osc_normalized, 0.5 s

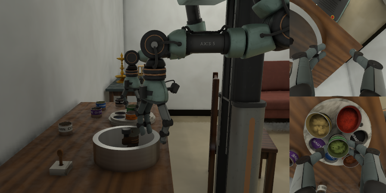R 295 -272 70, 0 1 -100, -78 63 0, 45, tips 0 -31 145, 12 31 146, -12 31 146. L 237 268 133, 0 -1 -100, -50 86 -1, 61, tips 0 40 145, 12 -39 146, -12 -38 146. Base. Camera 295 913 373, -5 -98 -21, -100 5 -1

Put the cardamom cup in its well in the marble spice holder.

[0.005, -0.002, -0.081, 0.000, 0.004, 0.137, 0.52, 0.000, 0.000, 0.000, 0.000, 0.000, 0.000, 0.000, 0.000, 0.000, 0.000, 0.000, 0.000, 0.000, 0.000, 0.000, 0.02, 0.000, 0.000, 0.000, 0.000, 0.000, 0.000, 0.000, 0.000, 0.000, 0.000, 0.000, 0.000]
